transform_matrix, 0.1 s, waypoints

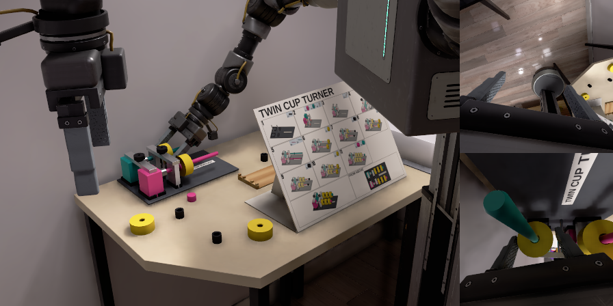R 513 -501 59, 72 28 -63, -51 84 -20, 68. L 560 333 439, 0 0 -100, 0 -100 0, 110. Camera 467 846 668, -9 -90 -42, -99 12 -4
right matrix: -0.474 -0.507 0.720 0.513 -0.470 0.837 0.281 -0.501 -0.745 -0.205 -0.635 0.059; gripper: 0.068
left matrix: 1.000 0.000 0.000 0.560 0.000 -1.000 0.000 0.333 0.000 0.000 -1.000 0.439; gripper: 0.110

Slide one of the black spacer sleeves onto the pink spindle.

right matrix: -0.474 -0.508 0.719 0.513 -0.470 0.837 0.282 -0.502 -0.745 -0.204 -0.635 0.058
left matrix: 1.000 0.006 0.000 0.560 0.006 -1.000 0.000 0.333 0.000 0.000 -1.000 0.439
